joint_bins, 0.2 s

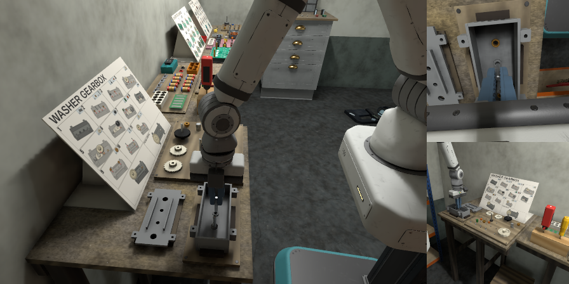R joints -20 35 119 0 26 -75, 490 157 60, 0 0 -100, -100 -8 0, 6. Torso joints 541. Base. Camera 429 581 517, 13 -81 -57, -99 -17 1

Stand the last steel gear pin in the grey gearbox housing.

128 130 128 128 127 128 1 128 128 128 128
